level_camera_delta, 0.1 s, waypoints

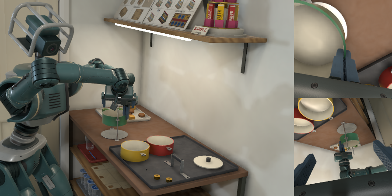R -98 435 1515, -5 70 71, -100 0 -8, 110. L -80 611 1892, -1 100 0, 94 1 -33, 2. Base. Camera 725, 1 26 97, 100 -5 0

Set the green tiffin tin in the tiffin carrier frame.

R500500500 L500536500499501500498 B500500500
